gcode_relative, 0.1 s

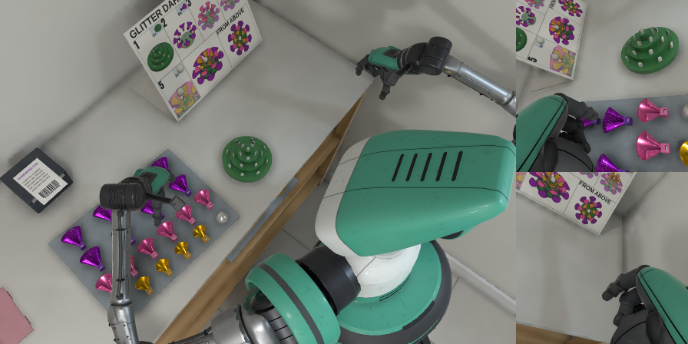R 388 -331 1032, -1 -1 -100, 100 -1 -1, 52, tips 15 1 125, 15 92 126, 6 43 74, -10 40 66, -22 39 59. L 445 257 941, -13 -1 -99, -67 74 8, 72, tips 15 12 123, 15 -106 124, 6 -44 75, -10 -40 66, -21 -39 60. Camera 27 384 1938, 31 -32 -89, -59 -80 8

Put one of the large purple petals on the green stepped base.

T2 G91 G1 X3.7 Y-9.9 Z-9.2 A-0.3 B-0.6 C-3.8 S72.0
